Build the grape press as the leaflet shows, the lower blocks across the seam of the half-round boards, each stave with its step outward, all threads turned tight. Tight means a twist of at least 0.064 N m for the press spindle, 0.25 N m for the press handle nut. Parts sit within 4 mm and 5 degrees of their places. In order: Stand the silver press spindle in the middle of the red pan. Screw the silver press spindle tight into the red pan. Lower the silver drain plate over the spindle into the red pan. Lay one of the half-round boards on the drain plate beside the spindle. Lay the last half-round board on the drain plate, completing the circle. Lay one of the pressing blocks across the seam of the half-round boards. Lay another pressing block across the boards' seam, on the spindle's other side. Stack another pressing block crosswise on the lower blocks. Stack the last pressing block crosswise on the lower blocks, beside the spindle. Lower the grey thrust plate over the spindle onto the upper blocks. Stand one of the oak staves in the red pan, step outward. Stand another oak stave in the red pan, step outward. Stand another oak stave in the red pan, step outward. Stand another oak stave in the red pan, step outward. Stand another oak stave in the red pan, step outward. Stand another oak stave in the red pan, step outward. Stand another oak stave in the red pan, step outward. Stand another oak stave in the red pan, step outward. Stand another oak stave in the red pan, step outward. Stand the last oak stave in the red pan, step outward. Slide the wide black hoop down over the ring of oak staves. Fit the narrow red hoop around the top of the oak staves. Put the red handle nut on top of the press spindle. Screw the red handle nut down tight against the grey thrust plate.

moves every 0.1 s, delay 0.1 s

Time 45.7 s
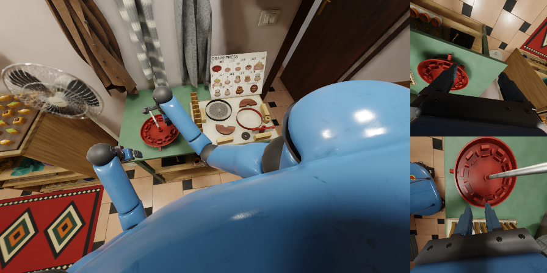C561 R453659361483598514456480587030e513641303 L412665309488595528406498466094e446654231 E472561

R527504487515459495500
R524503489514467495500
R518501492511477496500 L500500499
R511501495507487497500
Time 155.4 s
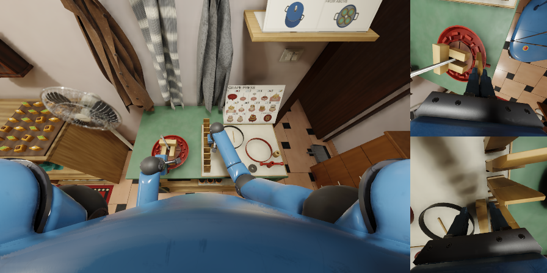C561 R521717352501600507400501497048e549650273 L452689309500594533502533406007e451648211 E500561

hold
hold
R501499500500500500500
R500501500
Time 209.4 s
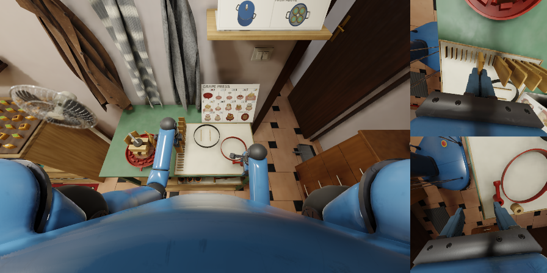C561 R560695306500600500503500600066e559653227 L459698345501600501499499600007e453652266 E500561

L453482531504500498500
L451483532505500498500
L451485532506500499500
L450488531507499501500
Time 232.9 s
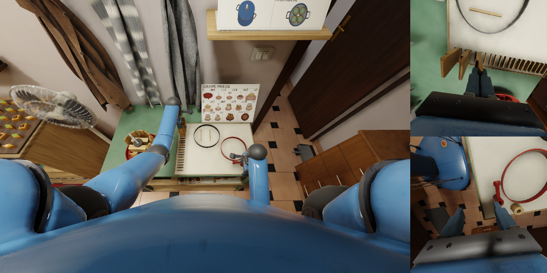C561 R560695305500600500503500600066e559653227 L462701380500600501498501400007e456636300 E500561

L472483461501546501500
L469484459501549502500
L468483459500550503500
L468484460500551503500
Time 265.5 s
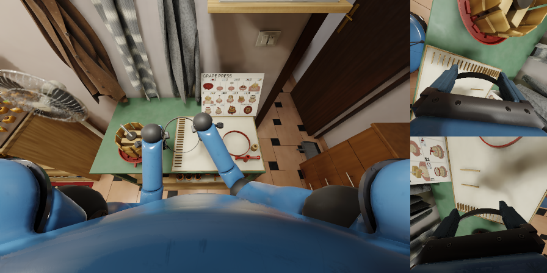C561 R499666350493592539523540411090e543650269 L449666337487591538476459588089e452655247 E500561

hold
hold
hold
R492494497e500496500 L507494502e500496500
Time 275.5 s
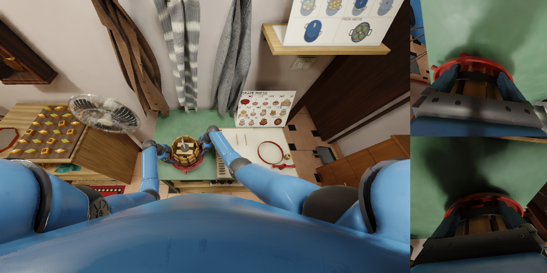C561 R497732351465593491525500403090e543642289 L447732338535593510474499597089e448654258 E500561

L509501502
hold
hold
R493498497499500504504 L506499501501500497504
R496498498 L503499501
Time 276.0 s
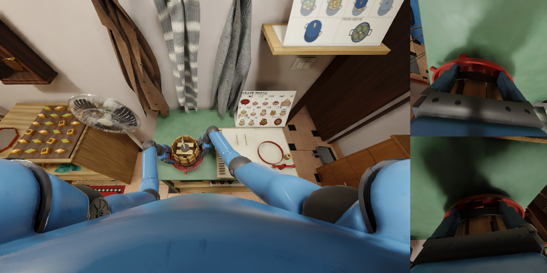C561 R497733351465593491525500403090e542641290 L447733338535593510474499597089e448654259 E500561

R499499499 L500499500
R502499500 L497497499
R505495501 L493490498
R508491502500500500500 L490482498500500500500
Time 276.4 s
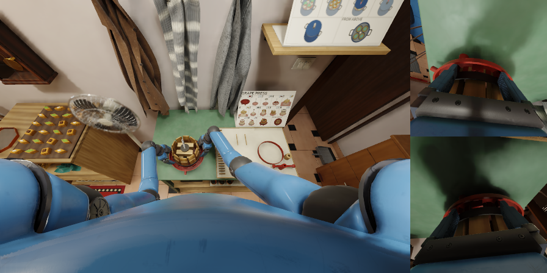C561 R497733351462592490525500403094e543641290 L446733338537592511474499597093e447654259 E500561

R513486501500501498500 L491470499500502504500
R520484499500503495500 L494459501499505509500
R535491495501507488500 L501450506498508514500
R549500491501511482500 L507444511497509517500
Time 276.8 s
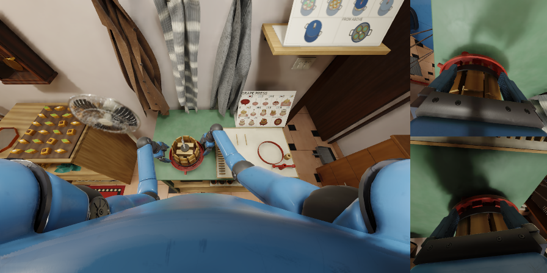C561 R503727351466593491523499403094e547644285 L443720337531595509478498597093e448654256 E500561

R552503489502513480500 L513445514496508517500
R549502490503513481500 L516451515496506516500
R537502493502510486500 L514464513497504512500
R524501496502507491500 L510477509498503507500
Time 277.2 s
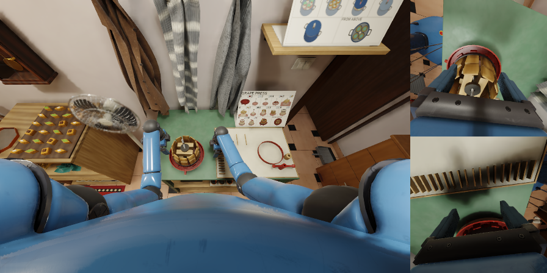C561 R521727348488599497507498400094e551650274 L446699342510599503489498599093e450653263 E500561

R511501498501503495500 L505488505499502503500
R503500499
R500499499500500499500
hold
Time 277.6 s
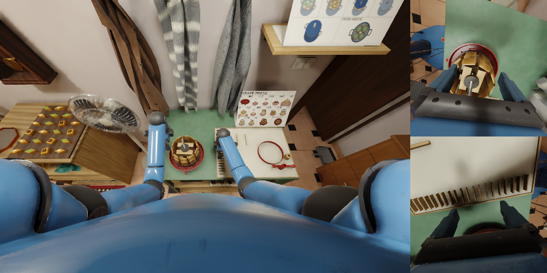C561 R530728346500600500499500400094e552651271 L450691345500600501493499600093e451652267 E500561

R500500500
hold
B500497500
B500491500
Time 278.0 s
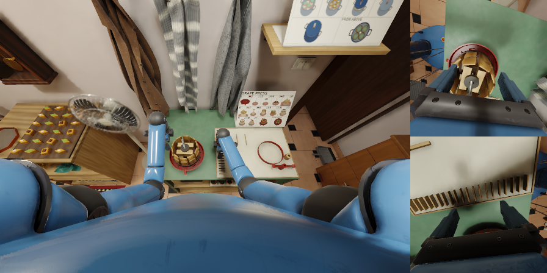C561 R531728346500600500498500400094e552651271 L450691345500600501493499600093e451652268 E500561

B500484500
B500478500
B500472501
B500466501
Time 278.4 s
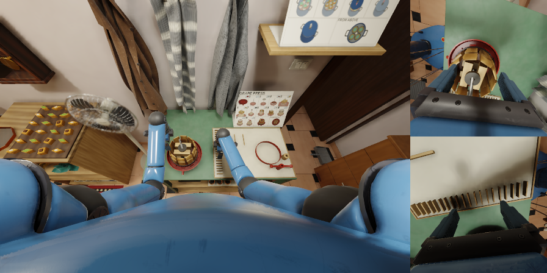C561 R531728346500600500498500400094e553651271 L451691345501600501493499600093e452652268 E500561

B501460500
B501455500
B500452501
B500448501
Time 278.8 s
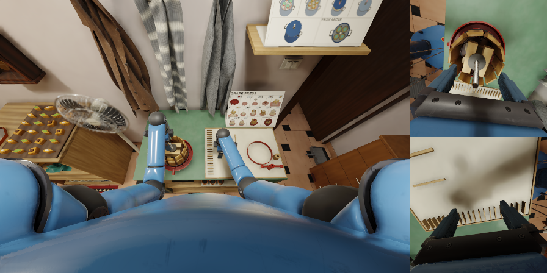C561 R531728346500600500498500400094e555651271 L450691346501600501493499600093e454652268 E500561

B500444500
B500441500
B500440501
B501438501
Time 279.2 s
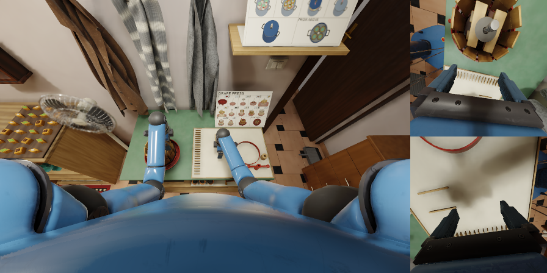C561 R531728346500600500498500400094e556651271 L450691345501600501493499600093e455652268 E500561

B501437501
B501437501
B500438500
B500439500
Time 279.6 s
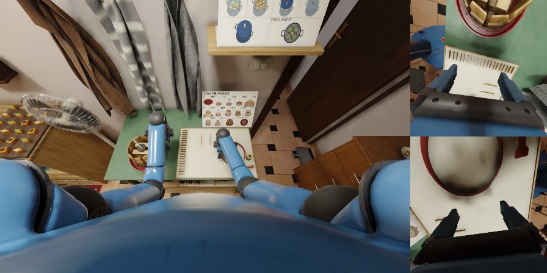C561 R530728346500600500498500400094e555651271 L450691345500600501493499600093e454652268 E500561

B500442501
B500444501
B500447500
B501451500
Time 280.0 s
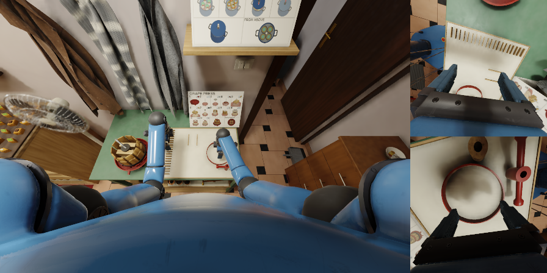C561 R530728346500600500498500400094e551651271 L450691345500600501493499600093e451652268 E500561

B501455501
B500460501
B500465500
B500471500
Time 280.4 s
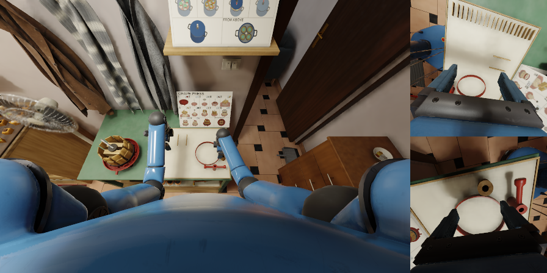C561 R530728346500600500498500400094e551651270 L450691345500600501493499600093e450652267 E500561

B500477500
B500484500
B500490500
hold
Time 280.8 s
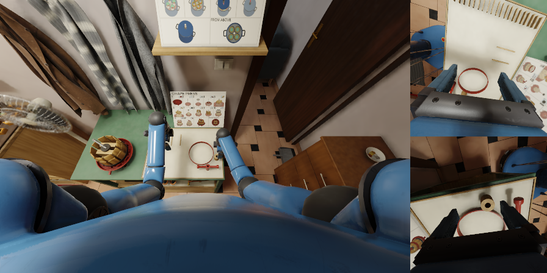C561 R530728346500600500498500400094e552651271 L450691345500600501493499600093e451652268 E500561

hold
hold
hold
hold
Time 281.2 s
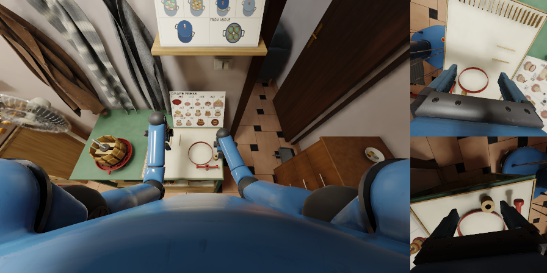C561 R531728346500600500498500400094e552651271 L450691345500600501493499600093e451652268 E500561

hold
R496506500500503500500 L505508501500501500500
R490512499500506500500 L509518503500503500500
R485518499500508500500 L514530506500505500500
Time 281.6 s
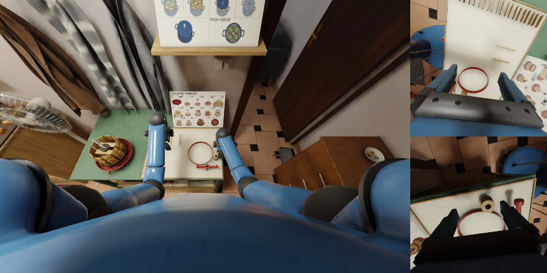C561 R529729346500600500497500400094e551651271 L451692346500600501493499600093e451652268 E500561

R482521499500510500500 L519539508500506500500
R486519499500508500500 L523544509500507500500
R492513500500505500500 L524547510501508500500
R497507499 L525548509501508500500
